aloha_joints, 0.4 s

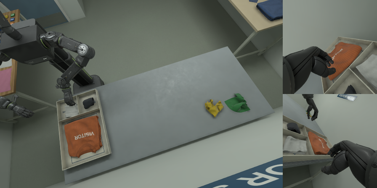R joints 75 70 -97 116 71 -14 5, 501 -181 201, 25 28 -93, 63 68 38, 41, tips 13 12 105, 18 65 105, 4 66 106, -10 66 102, -24 67 92. L joints 94 54 -117 124 22 -57 91, 520 162 202, 24 -3 -97, -96 14 -24, 12, tips 13 -27 104, 18 -52 106, 4 -51 105, -11 -52 102, -23 -54 92. Torso joints 799. Base. Camera 987 709 1187, -36 3 -93, 27 96 -7
[1.636, 0.941, -2.037, 2.163, 0.380, -0.993, 1.590, 0.15, 0.013, -0.027, 0.104, 0.018, -0.052, 0.106, 0.004, -0.051, 0.105, -0.011, -0.052, 0.102, -0.023, -0.054, 0.092, 1.301, 1.223, -1.691, 2.020, 1.244, -0.248, 0.082, 0.50, 0.013, 0.012, 0.105, 0.018, 0.065, 0.105, 0.004, 0.066, 0.106, -0.010, 0.066, 0.102, -0.024, 0.067, 0.092, 0.799, 0.000, 0.000, 0.000]

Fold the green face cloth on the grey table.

[1.636, 0.942, -2.037, 2.162, 0.380, -0.991, 1.589, 0.15, 0.013, -0.027, 0.105, 0.018, -0.052, 0.106, 0.004, -0.051, 0.105, -0.011, -0.052, 0.102, -0.023, -0.054, 0.092, 1.301, 1.222, -1.690, 2.020, 1.242, -0.249, 0.085, 0.51, 0.013, 0.012, 0.104, 0.018, 0.065, 0.105, 0.004, 0.066, 0.105, -0.010, 0.066, 0.102, -0.024, 0.067, 0.092, 0.799, 0.016, 0.091, -0.002]
